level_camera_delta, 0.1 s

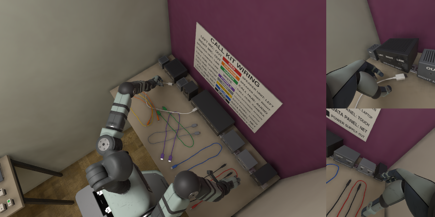R 228 1203 129, -4 98 21, 97 0 23, 81, tips 13 -10 103, 18 89 104, 3 90 105, -11 90 102. L -128 1345 825, 50 86 6, 12 0 -99, 18, tips 12 -18 104, 13 -61 105, 5 -37 62, -9 -33 55. Base. Camera 1411, -8 91 42, 100 9 0

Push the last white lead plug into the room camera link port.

R501500499500500500500t500500500 L496501506500501500501t500500500i500500500m500500500r500500500
